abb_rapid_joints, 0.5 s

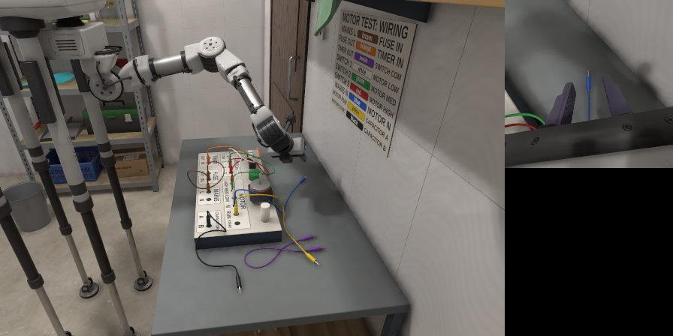R joints -5 105 122 84 -70 -87 33, 851 -171 114, 50 52 -70, 84 -48 25, 40. Torso joints 673. Base. Camera 595 -1120 636, 9 86 -50, 99 -11 -1
MoveAbsJ [-5.4,105.2,121.5,84.0,-70.2,-86.6,33.0], vmax, fine, tool0;
g_MoveTo 39.6;
Set_torso [672.8];
Set_base [0.0,0.0,0.0];

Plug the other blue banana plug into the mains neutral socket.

MoveAbsJ [-0.9,100.1,126.1,75.7,-68.8,-86.3,49.3], vmax, fine, tool0;
Set_base [-0.1,-0.2,0.0];
